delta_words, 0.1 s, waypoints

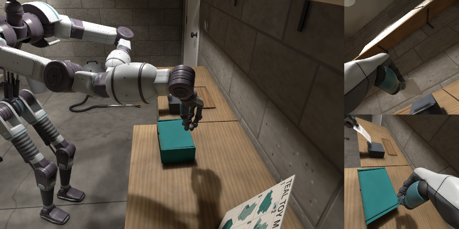R 71 534 807, -11 99 -3, 65 9 76, 0, tips 20 50 153, 30 64 155, 6 64 154. L -83 520 1232, 88 47 9, -47 88 -5, 0, tips 21 -50 153, 25 -67 154, 9 -56 81. Base. Camera 1568, 1 51 86, 100 -1 0

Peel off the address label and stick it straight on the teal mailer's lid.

R right 1 up 1 tipaway 0 open 1t501503499i501498499m500500499 L right 2 up 1 near 11 open 1t500498499i501503499m500500500 B500500500
